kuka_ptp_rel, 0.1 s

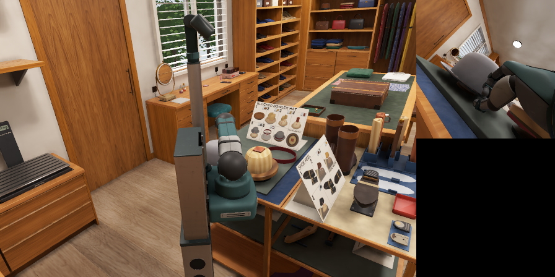R joints -89 76 113 -99 3, 54 553 815, -2 80 -60, 6 60 80, 2, tips 15 17 124, 20 32 98, 5 36 101. Torso joints 674. Base. Camera -30 -903 1698, 1 91 -42, 100 -3 -6

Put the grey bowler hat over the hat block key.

PTP_REL {A1 -0.02, A2 0.21, A3 -1.61, A4 1.41, A5 0.00}
GRIP(1.8)
